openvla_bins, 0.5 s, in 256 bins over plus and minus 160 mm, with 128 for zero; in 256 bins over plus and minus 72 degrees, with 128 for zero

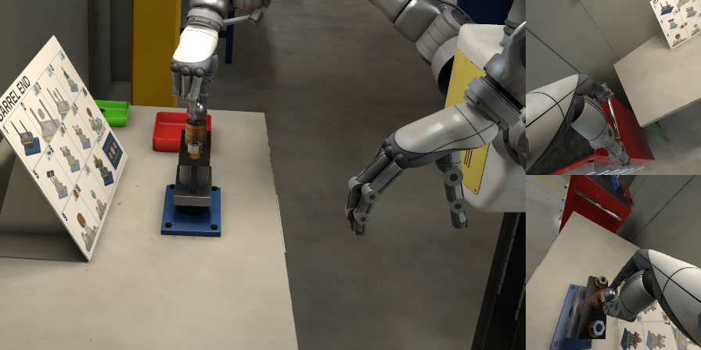R -120 -118 1427, -9 89 44, -28 40 -87, 15, tips 15 27 134, 16 67 135, 7 49 68, -11 47 60. L 168 46 911, -8 89 45, 99 1 15, 104, tips 9 10 133, 25 -112 135, 7 -113 135, -11 -113 131. Base. Camera 750, 8 -89 -44

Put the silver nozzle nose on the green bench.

142 148 94 126 143 135 0 129 128 128 128 128 128 128 128 128 128 128 128 128 128 128 128 128 128 255 128 128 128 128 128 128 128 128 128 128 128 128 128 128 128
